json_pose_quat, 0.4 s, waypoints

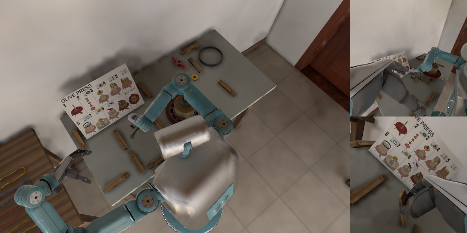R 508 13 841, 0 0 -100, 99 -11 0, 13, tips 15 26 125, 15 65 125, 7 44 67. L 362 323 1165, -41 -58 -71, -82 57 0, 96, tips 15 12 123, 21 -106 124, 4 -106 125. Base. Camera -36 246 2107, 30 -31 -90, -70 -71 1
{"right": {"position": [0.508, 0.013, 0.841], "rotation": [0.002, -0.744, -0.668, 0.002], "gripper": 0.013, "thumb": [0.015, 0.026, 0.125], "index": [0.015, 0.065, 0.125], "middle": [0.007, 0.044, 0.067]}, "left": {"position": [0.362, 0.323, 1.165], "rotation": [0.340, 0.425, -0.820, 0.178], "gripper": 0.096, "thumb": [0.015, 0.012, 0.123], "index": [0.021, -0.106, 0.124], "middle": [0.004, -0.106, 0.125]}, "base": [0.000, 0.000, 0.000]}

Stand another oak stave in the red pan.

{"right": {"position": [0.508, 0.008, 0.845], "rotation": [0.001, -0.745, -0.667, 0.003], "gripper": 0.000, "thumb": [0.015, 0.032, 0.123], "index": [0.016, 0.059, 0.124]}, "left": {"position": [0.362, 0.324, 1.165]}}
